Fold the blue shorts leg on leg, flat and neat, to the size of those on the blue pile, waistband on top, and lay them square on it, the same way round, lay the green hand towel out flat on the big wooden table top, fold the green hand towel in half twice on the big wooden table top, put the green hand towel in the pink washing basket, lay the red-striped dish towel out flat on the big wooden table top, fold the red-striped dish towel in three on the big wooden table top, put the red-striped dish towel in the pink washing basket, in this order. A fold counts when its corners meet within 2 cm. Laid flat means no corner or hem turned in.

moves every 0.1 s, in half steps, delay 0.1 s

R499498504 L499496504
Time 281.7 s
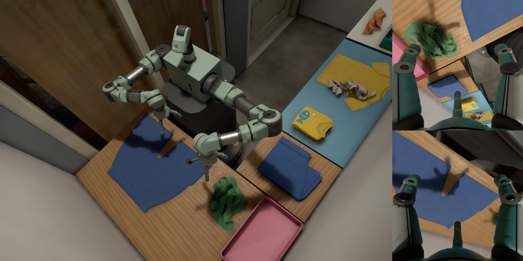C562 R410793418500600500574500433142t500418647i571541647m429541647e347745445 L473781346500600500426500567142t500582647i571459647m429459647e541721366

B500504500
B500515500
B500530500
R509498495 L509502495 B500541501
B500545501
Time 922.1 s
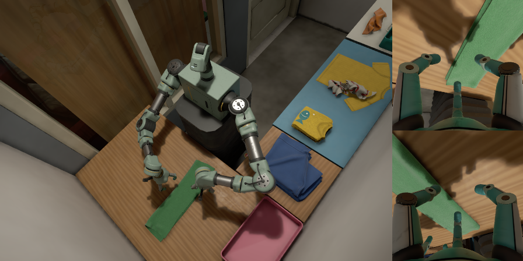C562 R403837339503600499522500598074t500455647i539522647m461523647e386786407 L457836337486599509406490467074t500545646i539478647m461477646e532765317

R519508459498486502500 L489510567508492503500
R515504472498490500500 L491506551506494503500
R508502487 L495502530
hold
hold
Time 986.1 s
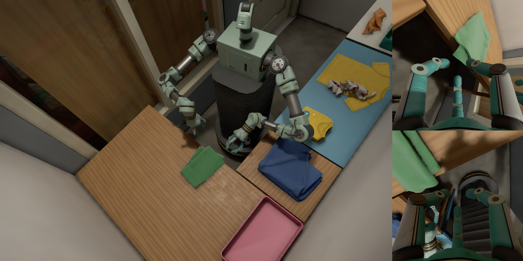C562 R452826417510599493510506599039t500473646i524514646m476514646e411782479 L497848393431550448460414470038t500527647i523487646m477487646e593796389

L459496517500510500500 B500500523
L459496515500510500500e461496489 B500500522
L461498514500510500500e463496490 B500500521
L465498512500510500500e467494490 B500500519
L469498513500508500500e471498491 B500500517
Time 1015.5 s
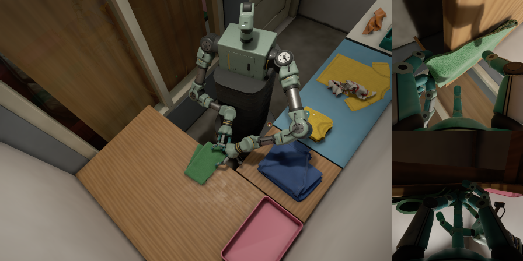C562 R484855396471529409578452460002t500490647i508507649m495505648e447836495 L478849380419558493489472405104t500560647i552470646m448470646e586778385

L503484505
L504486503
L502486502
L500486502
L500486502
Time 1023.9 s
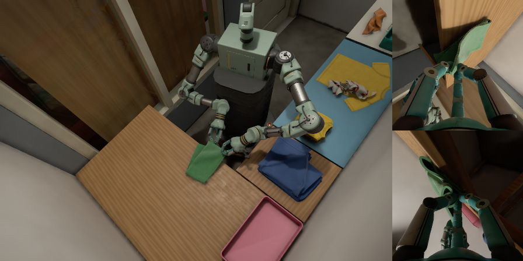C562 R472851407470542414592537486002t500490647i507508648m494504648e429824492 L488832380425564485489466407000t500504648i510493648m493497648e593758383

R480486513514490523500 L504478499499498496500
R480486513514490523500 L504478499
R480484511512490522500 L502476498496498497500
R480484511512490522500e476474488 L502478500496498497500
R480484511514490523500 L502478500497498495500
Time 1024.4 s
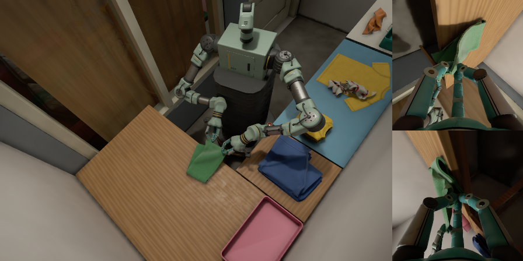C562 R467848409469545416585553497002t500490647i506508648m494503648e424820491 L489828379427566483489465407000t500504648i510493648m493497648e593753383

R482484509513492518500 L504480501
hold
R495494505503498507500
hold
hold
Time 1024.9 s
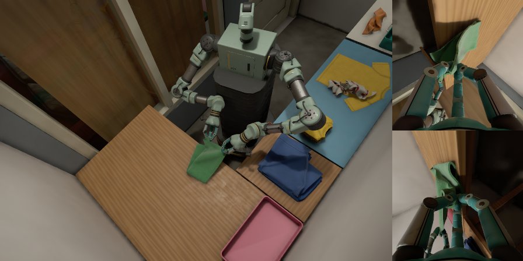C562 R465846410468547418579562505002t500490647i506508648m493503648e421817490 L490825379428567482489464407000t500504648i510493648m493497648e592749383

L500496502
hold
R498496502502500502500 L500494502
R493490505507496507500 L502490500498500498500
R489484506512494514500 L502482498
R485482508513490520500 L502476498498498498500
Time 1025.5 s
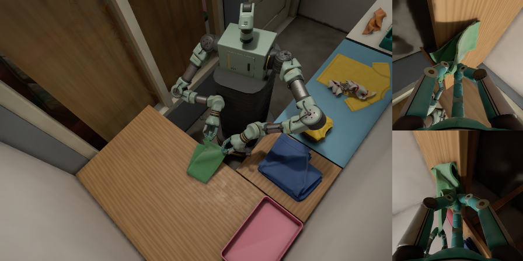C562 R464846411467549419576565508002t500490647i506508648m493503648e420816490 L490824379428567482489464407000t500504648i510493648m493497648e592748383

R483480507514490523500 L502474498498498498500
R483478507515488521500 L504476501499496496500
R483476505517488517500 L504476499501496496500
R483474503520488515500 L504474501501496496500
R483472503520488515500 L504472499501496496500
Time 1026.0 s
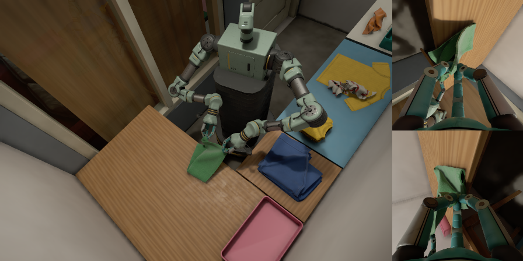C562 R460842412467554422564573523002t500490647i505508648m493503648e416811488 L491819378430569480491464407000t500504648i510493648m494497648e592741384

R482468501519488517500 L504474501501494496500
R482466501519488517500e477456478 L504474499501494496500
R482462499519488517500i477479474 L504472499501494496500e493474505
R482460499520488515500 L504472499501494494500e493472505
R482458499520488515500 L504472499503494494500e499480504
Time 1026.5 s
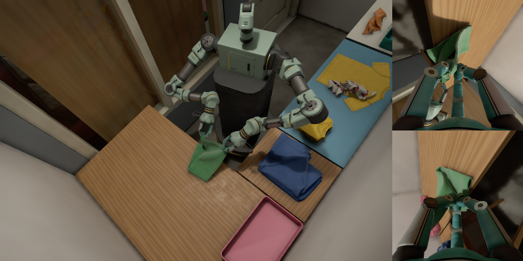C562 R456835411467561428552576540001t500490647i498507644m492503648e412802484 L492814377433571478493465407000t500504648i510493648m494497647e591735385

R482456499520488515500 L504472501503494496500
R482456497520488515500 L506470501501494496500
R482454497520486515500 L506470501501494496500e499478506
R482452497520486515500 L506470501501496496500e499480506
R482450497517488517500 L504470499501496496500e499482506
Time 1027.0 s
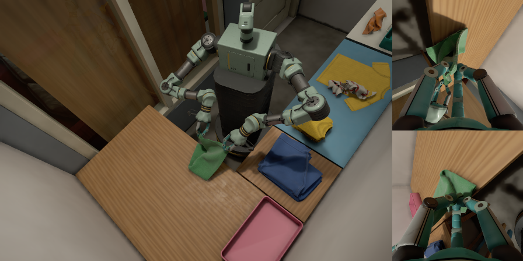C562 R452826411466567434538574555001t500490647i498507644m491502649e408791479 L493808376437574476496466406000t500504648i510493648m494497647e592731386

R483448495517488517500 L506470499501496496500e501482506
R483448495520488515500 L506470501501494496500e499482506
R482446497520488514500 L506468501501494496500e499482506
R482446497520488512500 L504466503503492496500e497480506
R482442497518488511500 L506466501503492494500e499482506
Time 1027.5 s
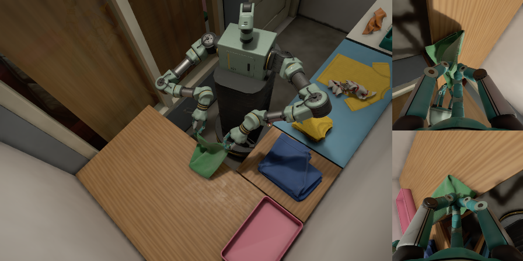C562 R447815410464572441524569569002t500490647i497507644m491502649e406778475 L494802376440576474499467406000t500504648i510493648m494497647e593726388

R481438495519488509500 L506466503503492494500e497480508
R481434495519488509500 L508466503503494494500m534519468e499480508
R481430495519488507500 L508464503501494494500e499480508
R483428495519488507500 L507462505503494494500e501484506
R483428495517488507500 L507464505503492494500e497480508
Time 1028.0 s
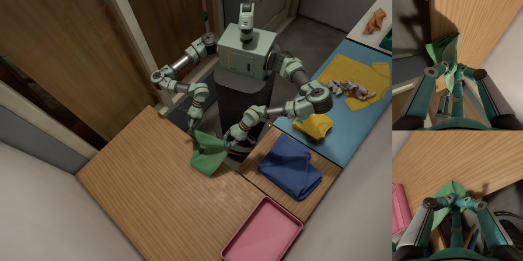C562 R443802408464578448513559580002t500490647i497507643m491502649e404763473 L496795376445579473503469405000t500504648i510493648m494497647e594722390

R485430493515490507500 L507466505503492494500e497478508
R487438494513490506500 L507470505
R489450496511492506500 L506476503501496496500
R492464499508494503500 L504482503
L502488502500498498500
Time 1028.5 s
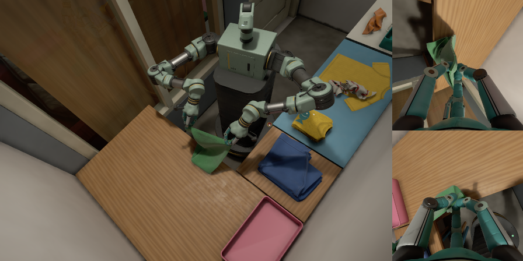C562 R440790407464581453505551586002t500491647i497507643m490501649e404752473 L497789376448581472506470405000t500504648i510493648m494497647e594718392

R498490502502500500500
hold
L502498502
hold
hold
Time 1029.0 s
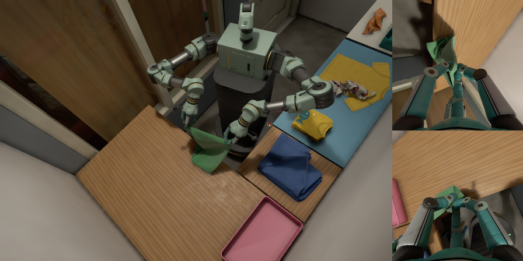C562 R440789407464581454504550586002t500491647i497507643m490501649e404751473 L497789376448581472506471405000t500504648i510493648m494497647e594717392

hold
L504498503
hold
hold
hold
Ri478479476
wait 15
B496501496
B484502483
B469505465
B455508450
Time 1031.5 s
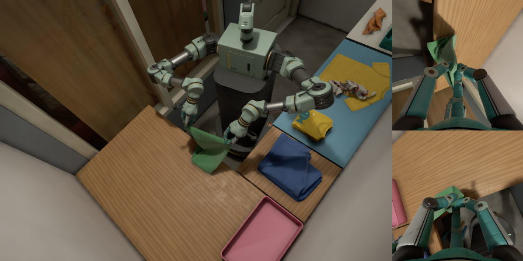C562 R439790411463582456507550586002t500491647i497506643m490501649e406751484 L495790379448581474503471404000t500504648i510493648m494497647e592717394

B447511442
B446511441
B453509448
B465506461
B481503479
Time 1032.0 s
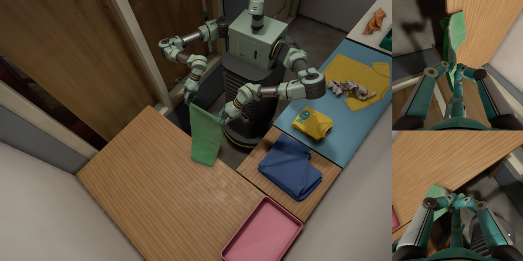C562 R441788453455581462523551583002t500491647i497506643m490501649e421752526 L490787411443580483485470406000t500504648i510493648m494497647e586717403

hold
hold
hold
hold
hold
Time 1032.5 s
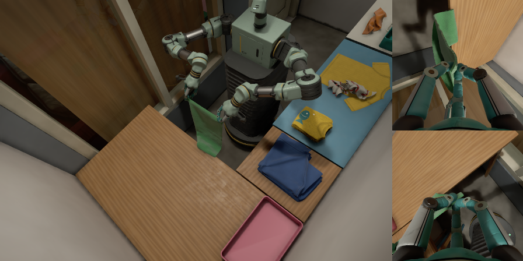C562 R439790454454582465526550583002t500491647i497506643m490501649e422751529 L487789411443581485483471406000t500504648i510493648m494497647e586717404

hold
hold
hold
hold
hold
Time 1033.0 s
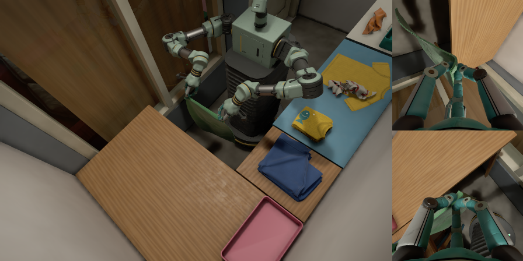C562 R440789456454581464525550583002t500491647i497506643m490501649e422751529 L488789412443581485483471406000t500504648i510493648m494497647e586717404

L503496505
hold
hold
hold
hold
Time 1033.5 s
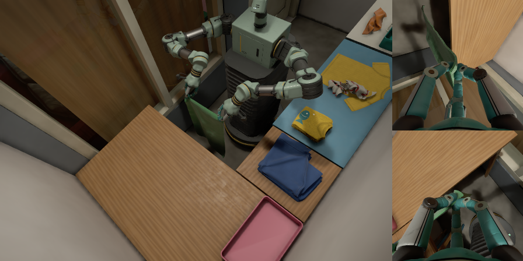C562 R440789456454581464525551583002t500491647i497506643m490501649e422751529 L489788412443581485483470406000t500504648i510493648m494497647e586717404

hold
hold
hold
hold
hold
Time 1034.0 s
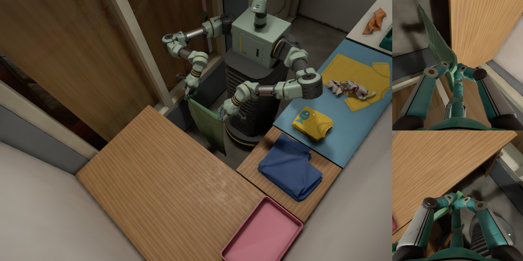C562 R440789456454581464525550583002t500491647i497506643m490501649e422751529 L489789412443581485483471406000t500504648i510493648m494497647e586717404

hold
hold
hold
hold
hold
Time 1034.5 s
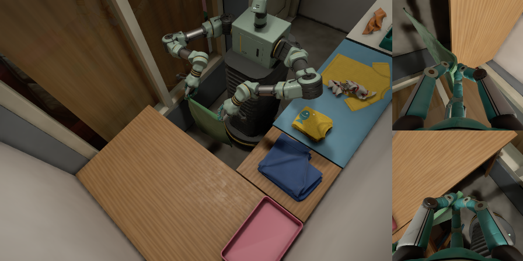C562 R440789456454581464525550583002t500491647i497506643m490501649e422751529 L489789412443581485483471406000t500504648i510493648m494497647e586717404

hold
hold
hold
hold
hold
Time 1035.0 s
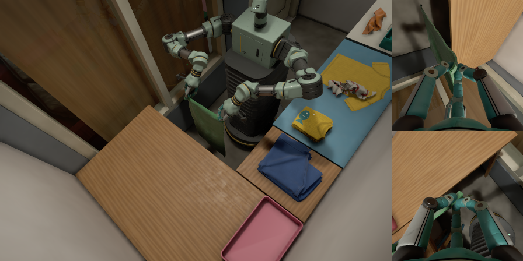C562 R440789456454581464525550583002t500491647i497506643m490501649e422751529 L489789412443581485483471406000t500504648i510493648m494497647e586717404

hold
hold
hold
hold
hold
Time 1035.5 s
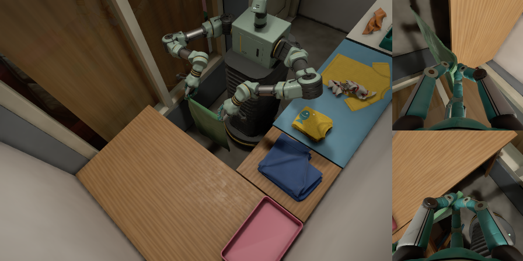C562 R440789456454581464525550583002t500491647i497506643m490501649e422751529 L489789412443581485483471406000t500504648i510493648m494497647e586717404

hold
hold
hold
hold
hold
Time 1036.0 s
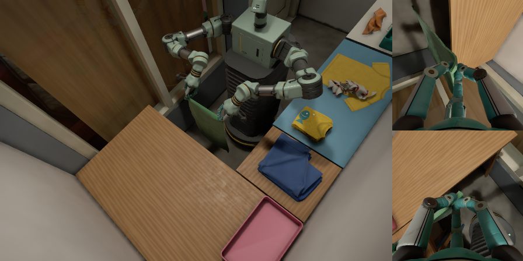C562 R440789456454581464525550583002t500491647i497506643m490501649e422751529 L489789412443581485483471406000t500504648i510493648m494497647e586717404

hold
hold
hold
hold
hold
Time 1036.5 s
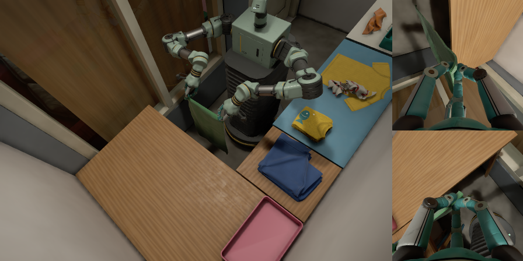C562 R440789456454581464525550583002t500491647i497506643m490501649e422751529 L489789412443581485483471406000t500504648i510493648m494497647e586717404

hold
hold
hold
hold
hold
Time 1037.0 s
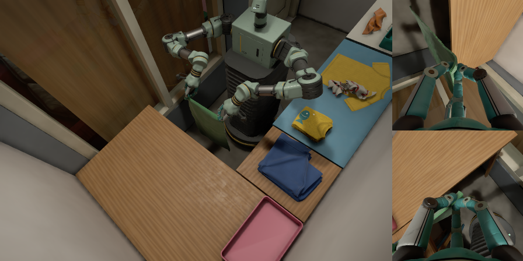C562 R440789456454581464525550583002t500491647i497506643m490501649e422751529 L489789412443581485483471406000t500504648i510493648m494497647e586717404

hold
hold
hold
hold
hold
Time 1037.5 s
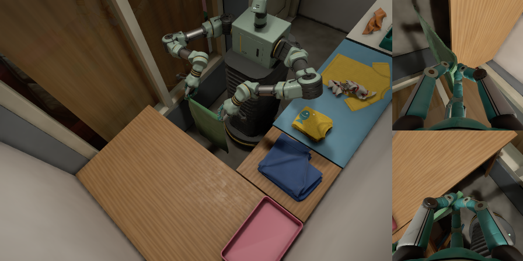C562 R440789456454581464525550583002t500491647i497506643m490501649e422751529 L489789412443581485483471406000t500504648i510493648m494497647e586717404

hold
hold
hold
hold
hold
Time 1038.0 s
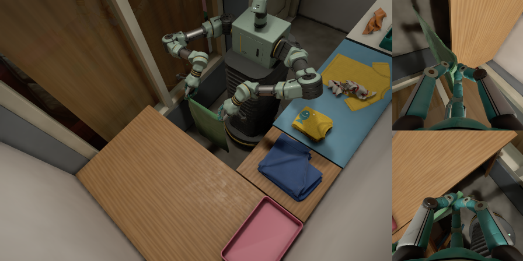C562 R440789456454581464525550583002t500491647i497506643m490501649e422751529 L489789412443581485483471406000t500504648i510493648m494497647e586717404

hold
hold
hold
hold
hold
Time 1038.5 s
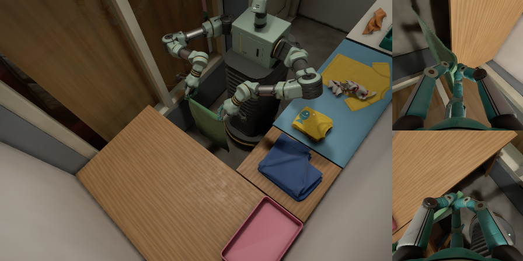C562 R440789456454581464525550583002t500491647i497506643m490501649e422751529 L489789412443581485483471406000t500504648i510493648m494497647e586717404

hold
hold
hold
hold
hold
hold
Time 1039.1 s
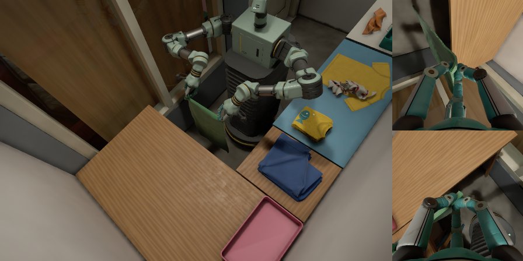C562 R440789456454581464525550583002t500491647i497506643m490501649e422751529 L489789412443581485483471406000t500504648i510493648m494497647e586717404

B505500500
B514500500
B524499500
B533499500
R494502497 B541499499
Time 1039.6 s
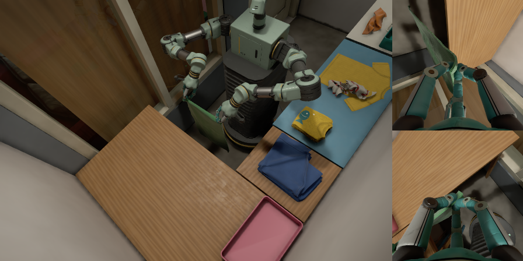C562 R435789450454581464525551583002t500491647i497506643m490501649e416752522 L483788406443581485483470406000t500504648i510493648m494497647e580717398

B547499499
B550499499
B552499500
B551499500
B549499500
